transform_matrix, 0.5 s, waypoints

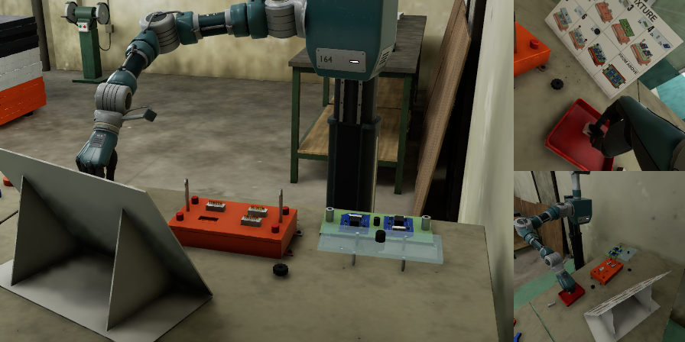R 593 -378 53, 0 -1 -100, 98 20 0, 5, tips 15 32 124, 16 60 125, 7 45 63, -10 43 55, -22 42 51. Base. Camera 1604 543 624, -83 -43 -37, -46 89 0
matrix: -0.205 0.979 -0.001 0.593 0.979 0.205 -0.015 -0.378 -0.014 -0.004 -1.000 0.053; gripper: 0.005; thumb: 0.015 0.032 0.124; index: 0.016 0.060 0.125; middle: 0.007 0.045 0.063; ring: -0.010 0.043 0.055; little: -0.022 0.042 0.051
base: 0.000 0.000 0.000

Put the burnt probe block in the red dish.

matrix: -0.205 0.979 0.000 0.591 0.979 0.205 -0.016 -0.378 -0.015 -0.004 -1.000 0.026; gripper: 0.000; thumb: 0.016 0.046 0.120; index: 0.017 0.047 0.121
